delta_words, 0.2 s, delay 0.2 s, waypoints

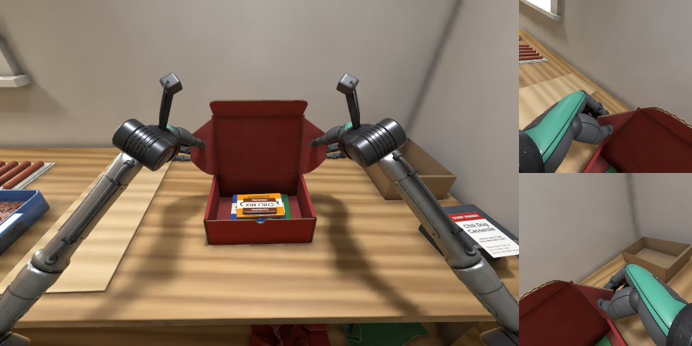R 144 261 511, -55 56 62, 76 1 65, 1, tips 15 36 124, 17 52 124, 5 53 124, -13 54 122, -28 53 108. L -145 260 500, 52 55 65, 79 -2 -61, 1, tips 14 -38 124, 21 -54 126, 3 -55 125, -13 -56 122, -29 -52 109. Base. Head -1 27. Camera 1310, 0 57 82, 100 0 0

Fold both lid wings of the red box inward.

R right 11 up 3 away 7 ccw 15 tipleft 1 open 25t500486500i500517501m500515501r500517500l500518501 L left 11 up 2 away 6 cw 15 tipright 1 open 25t501514500i500484499m500485500r500489500l503481500 B500500500 E500501
